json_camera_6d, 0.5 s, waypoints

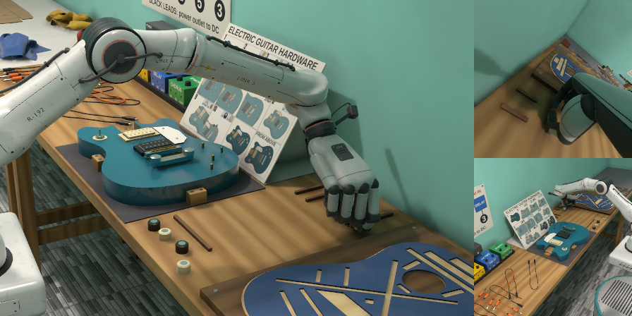R 230 144 1473, 2 94 35, 51 29 -81, 0, tips 24 53 154, 26 80 156, 9 62 95, -14 59 85, -31 58 76. Base. Camera 1520, 2 -91 -41
{"arm": {"position": [0.230, 0.144, 1.473], "rotation": [0.860, -0.190, 0.474, 0.510, 0.290, -0.810], "gripper": 0.000, "thumb": [0.024, 0.053, 0.154], "index": [0.026, 0.080, 0.156], "middle": [0.009, 0.062, 0.095], "ring": [-0.014, 0.059, 0.085], "little": [-0.031, 0.058, 0.076]}, "base": [0.000, 0.000, 0.000]}

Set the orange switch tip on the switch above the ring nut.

{"arm": {"position": [0.230, 0.130, 1.466], "rotation": [0.860, -0.189, 0.474, 0.510, 0.289, -0.810], "gripper": 0.000, "thumb": [0.025, 0.055, 0.153], "index": [0.027, 0.077, 0.156], "middle": [0.009, 0.062, 0.095], "ring": [-0.015, 0.059, 0.084], "little": [-0.030, 0.058, 0.076]}, "base": [0.000, 0.000, 0.000]}
